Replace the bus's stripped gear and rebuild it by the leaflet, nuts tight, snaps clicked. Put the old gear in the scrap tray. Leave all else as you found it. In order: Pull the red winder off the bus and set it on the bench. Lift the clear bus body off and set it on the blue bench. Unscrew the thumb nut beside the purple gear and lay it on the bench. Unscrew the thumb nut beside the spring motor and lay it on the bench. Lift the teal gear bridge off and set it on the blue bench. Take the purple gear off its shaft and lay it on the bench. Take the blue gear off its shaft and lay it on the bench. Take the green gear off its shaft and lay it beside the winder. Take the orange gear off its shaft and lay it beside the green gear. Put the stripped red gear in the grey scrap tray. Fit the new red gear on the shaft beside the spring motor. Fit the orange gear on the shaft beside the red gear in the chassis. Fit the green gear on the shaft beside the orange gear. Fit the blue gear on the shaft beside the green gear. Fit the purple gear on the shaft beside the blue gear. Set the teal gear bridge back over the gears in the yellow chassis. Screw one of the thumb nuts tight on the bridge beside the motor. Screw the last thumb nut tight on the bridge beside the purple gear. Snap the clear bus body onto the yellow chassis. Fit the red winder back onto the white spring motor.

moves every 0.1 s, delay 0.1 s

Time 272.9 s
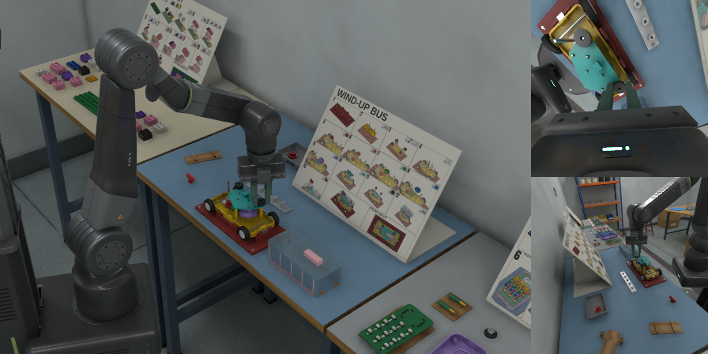C534 R493770622500600500599500516021e426657590

R500500499501515500510
R499500499501510500508
hold
hold
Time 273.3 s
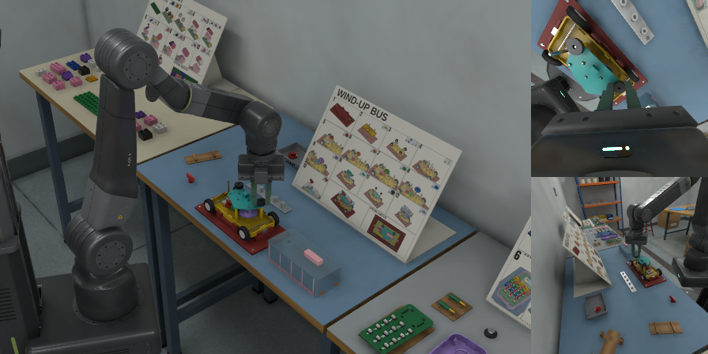C534 R493770622500600501600500500020e425657590

hold
R500499500
R500499500
hold
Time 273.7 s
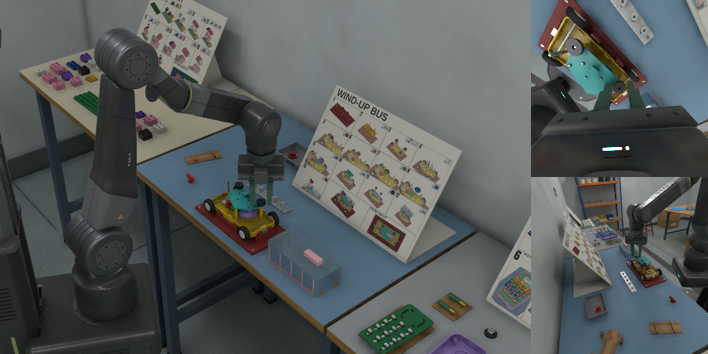C534 R493770622500600500600500499029e425657590

hold
R499489499
R500478498499500500540
R503471494500498499540
R507473488500494500540
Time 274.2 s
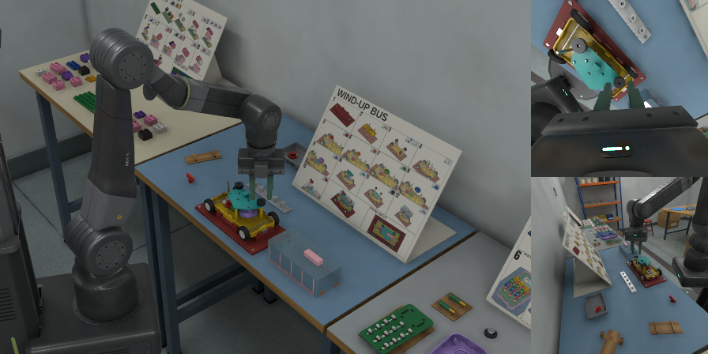C534 R493764621500600500600500500029e423656588

R514482476500488500540
R522492465500482500540
R529498454500477500529
R533500448500474500500
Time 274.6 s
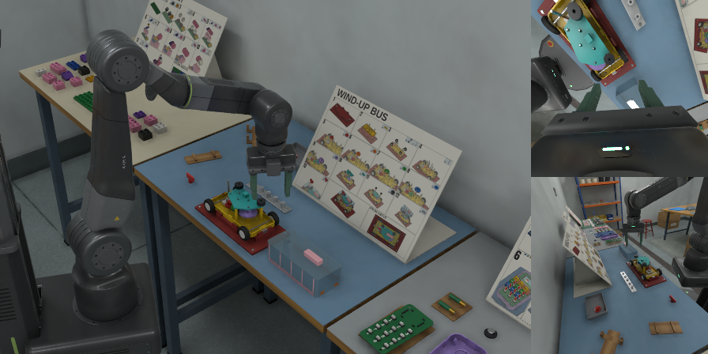C534 R501758610500600500598500520069e422656584

R532501448499474500500
R529504452499476500500
R525514459499479500500
R520524467500484499500
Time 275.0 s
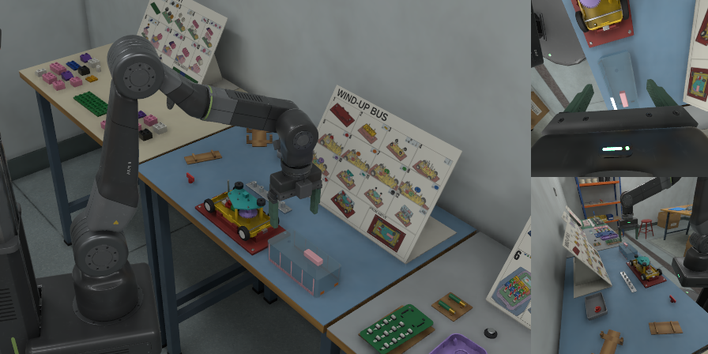C534 R514759589500600500584500554098e431657581

R511527481500490499500
R504524493
R500514499
R499505500
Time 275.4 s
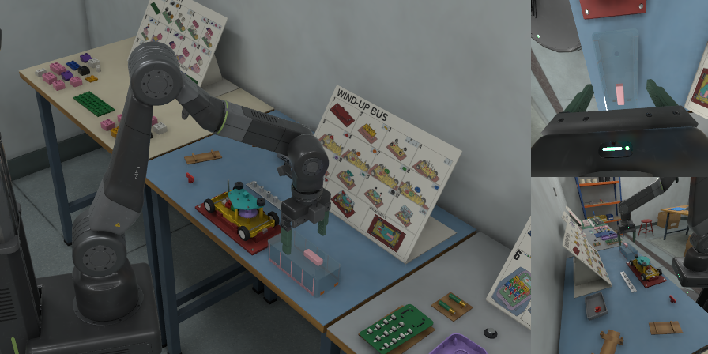C534 R519770582500600501577500564098e441660580

hold
hold
hold
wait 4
R498505500
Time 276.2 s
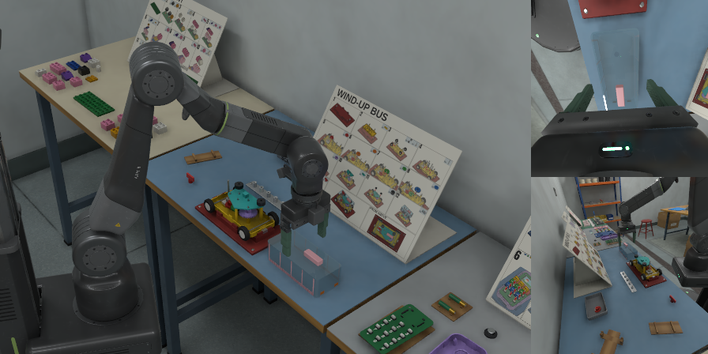C534 R519771582500600500577500564098e441661581

R499511500
R499519500
R499523499
R499520499
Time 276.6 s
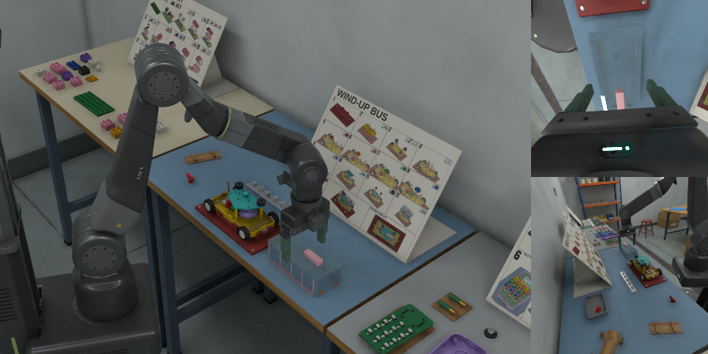C534 R518777582500600500577500564098e444662581

R499513500
R499507500
R499503500
hold
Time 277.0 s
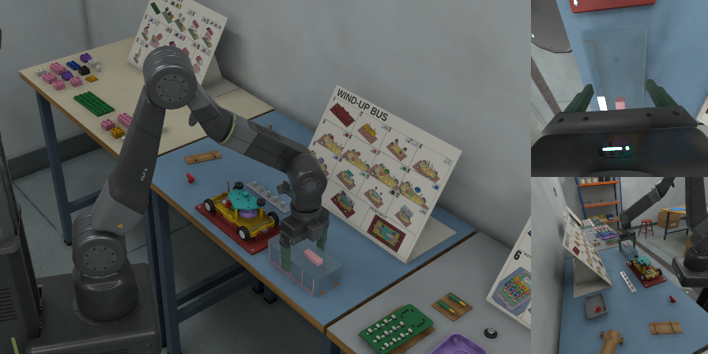C534 R518782582500600500577500564098e447663582

hold
R499499500499500500460
R499499500499500500460
R499500500500500500460
hold
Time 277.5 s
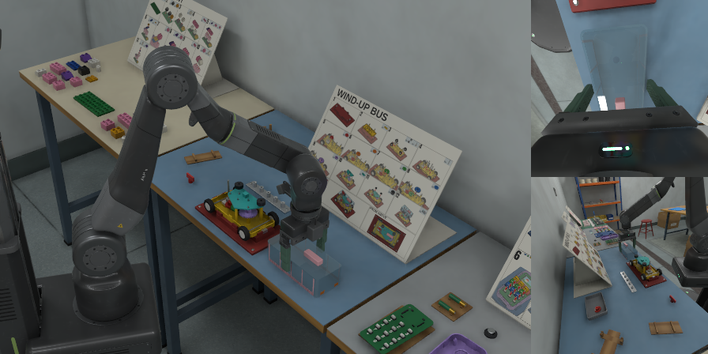C534 R518782582500600499577500564098e448663582

hold
R500499500500500500460
R499499500500500500490
R499499500500500500490
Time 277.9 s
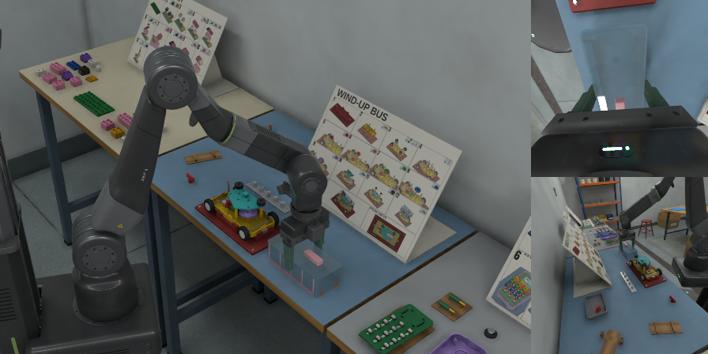C534 R519782582500600500577500564080e448664582

R499499500500500500490
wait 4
R499490500
R499478500
R499462500
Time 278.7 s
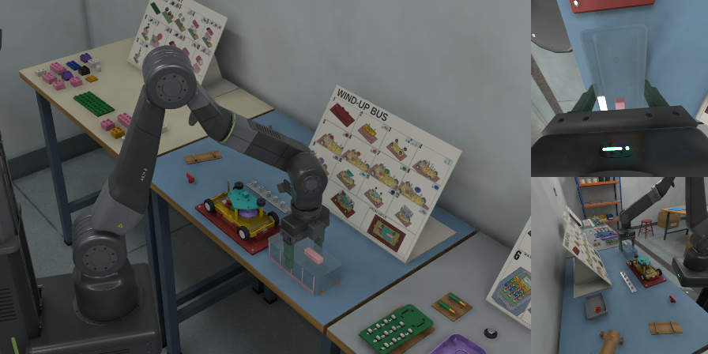C534 R519780582500600500577500564080e447663582

R498450501
R496444503
R493447508
R484459520
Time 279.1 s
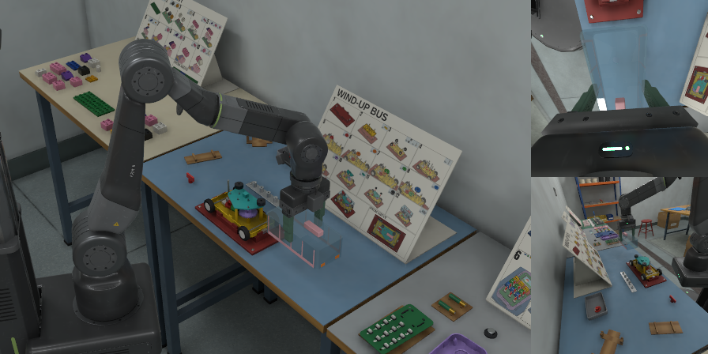C534 R518759583500600500577500564080e436659580

R474472531
R467485539
R464495543
R462500545
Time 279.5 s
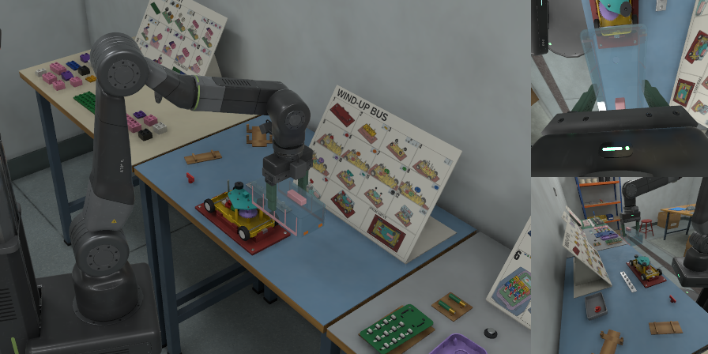C534 R506749597500600499577500564080e424655580

R461500546
R461500547
R462500546
R467502539
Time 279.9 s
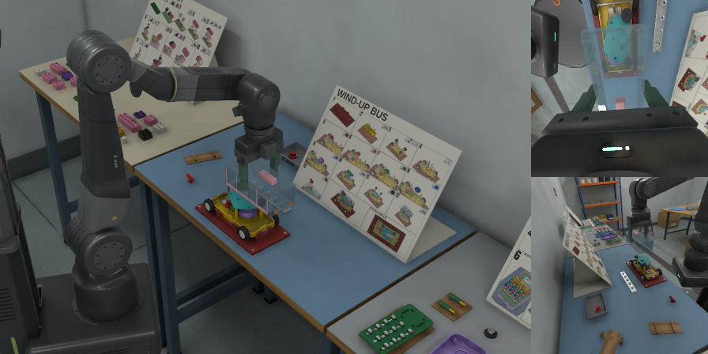C534 R490749616500600499577500564080e414654580

R473507531
R483518520
R491529510
R497536504
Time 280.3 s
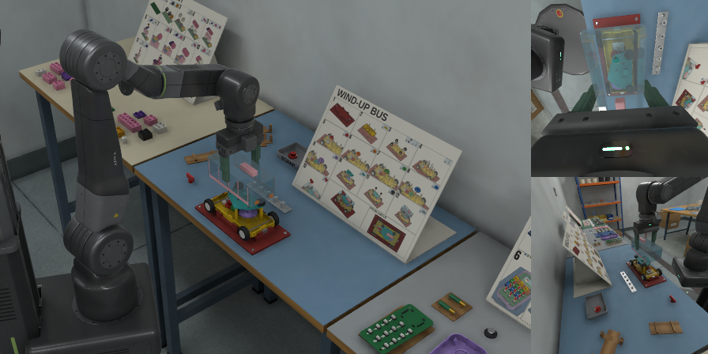C534 R480754628500600499577500564080e411654581

R499536501
R500528499
R500516499
R500507499
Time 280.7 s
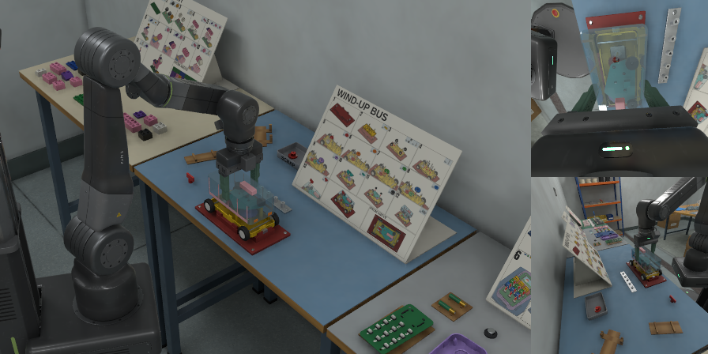C534 R480768628500600499577501564080e417655587

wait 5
R500499499
hold
hold
hold
R500500499
R500502499500499500500
